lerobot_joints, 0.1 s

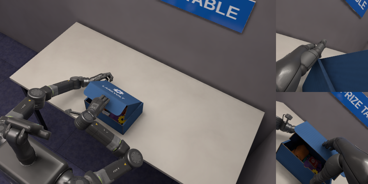R joints 64 17 -60 125 15 -102 60, 458 12 1029, 37 8 -93, 91 20 38, 96, tips 15 -12 123, 21 106 124, 4 107 125, -13 107 122, -28 105 102. L joints 69 22 -92 31 20 38 123, 711 124 885, 15 -93 -34, -96 -6 -27, 0, tips 64 -95 80, 23 -81 105, 4 -84 111, -13 -78 106, -32 -69 91. Torso joints 283. Base. Camera -141 -565 2297, 52 29 -81, 54 -84 4
{"right_j1.pos": 63.5, "right_j2.pos": 16.5, "right_j3.pos": -60.0, "right_j4.pos": 125.1, "right_j5.pos": 15.5, "right_j6.pos": -101.9, "right_j7.pos": 60.0, "right_grip.pos": 100, "right_thumb_x.pos": 14.8, "right_thumb_y.pos": -12.4, "right_thumb_z.pos": 122.9, "right_index_x.pos": 21.1, "right_index_y.pos": 105.5, "right_index_z.pos": 124.3, "right_middle_x.pos": 4.2, "right_middle_y.pos": 106.7, "right_middle_z.pos": 125.4, "right_ring_x.pos": -13.0, "right_ring_y.pos": 107.0, "right_ring_z.pos": 121.7, "right_little_x.pos": -28.2, "right_little_y.pos": 104.5, "right_little_z.pos": 102.1, "left_j1.pos": 69.1, "left_j2.pos": 22.4, "left_j3.pos": -91.9, "left_j4.pos": 31.2, "left_j5.pos": 19.7, "left_j6.pos": 38.4, "left_j7.pos": 123.2, "left_grip.pos": 0, "left_thumb_x.pos": 64.4, "left_thumb_y.pos": -95.4, "left_thumb_z.pos": 79.6, "left_index_x.pos": 23.1, "left_index_y.pos": -80.9, "left_index_z.pos": 104.6, "left_middle_x.pos": 4.4, "left_middle_y.pos": -84.2, "left_middle_z.pos": 110.9, "left_ring_x.pos": -13.2, "left_ring_y.pos": -78.3, "left_ring_z.pos": 105.8, "left_little_x.pos": -32.2, "left_little_y.pos": -69.1, "left_little_z.pos": 91.3, "t1.pos": 283.3, "forward.pos": 0.0, "left.pos": 0.0, "turn_left.pos": 0.0}

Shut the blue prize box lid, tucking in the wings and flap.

{"right_j1.pos": 63.5, "right_j2.pos": 16.5, "right_j3.pos": -60.0, "right_j4.pos": 125.0, "right_j5.pos": 15.7, "right_j6.pos": -101.8, "right_j7.pos": 60.0, "right_grip.pos": 99, "right_thumb_x.pos": 14.9, "right_thumb_y.pos": -11.8, "right_thumb_z.pos": 122.5, "right_index_x.pos": 21.1, "right_index_y.pos": 106.3, "right_index_z.pos": 123.9, "right_middle_x.pos": 4.1, "right_middle_y.pos": 106.5, "right_middle_z.pos": 124.9, "right_ring_x.pos": -13.0, "right_ring_y.pos": 107.2, "right_ring_z.pos": 121.7, "right_little_x.pos": -28.1, "right_little_y.pos": 104.7, "right_little_z.pos": 102.2, "left_j1.pos": 68.4, "left_j2.pos": 22.5, "left_j3.pos": -90.8, "left_j4.pos": 33.9, "left_j5.pos": 20.1, "left_j6.pos": 35.8, "left_j7.pos": 121.5, "left_grip.pos": 0, "left_thumb_x.pos": 64.1, "left_thumb_y.pos": -95.7, "left_thumb_z.pos": 79.4, "left_index_x.pos": 23.2, "left_index_y.pos": -80.8, "left_index_z.pos": 104.6, "left_middle_x.pos": 4.3, "left_middle_y.pos": -84.3, "left_middle_z.pos": 110.9, "left_ring_x.pos": -13.1, "left_ring_y.pos": -78.0, "left_ring_z.pos": 105.4, "left_little_x.pos": -32.2, "left_little_y.pos": -69.0, "left_little_z.pos": 91.2, "t1.pos": 283.3, "forward.pos": -0.1, "left.pos": 0.0, "turn_left.pos": 0.0}
